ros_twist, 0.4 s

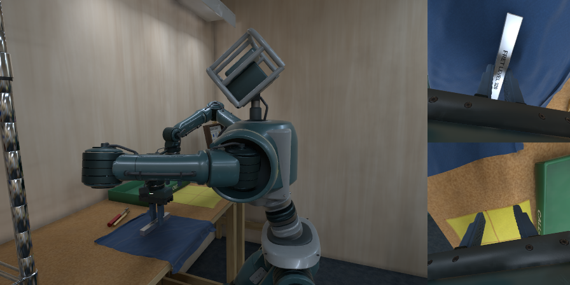R 389 -168 107, 1 0 -100, 98 -18 1, 50. L 362 56 39, -1 0 -100, 98 -18 -1, 18. Base. Camera -30 832 434, 23 -96 -14, -97 -23 -2

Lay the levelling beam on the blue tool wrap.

right_twist: {linear: {x: 0.000, y: 0.000, z: 0.000}, angular: {x: 0.00, y: 0.00, z: 0.00}}
right_gripper: {position: 0.050}
left_twist: {linear: {x: -0.003, y: 0.001, z: -0.043}, angular: {x: 0.00, y: 0.00, z: 0.00}}
left_gripper: {position: 0.010}
cmd_vel: {linear: {x: 0.000, y: 0.000}, angular: {z: 0.000}}
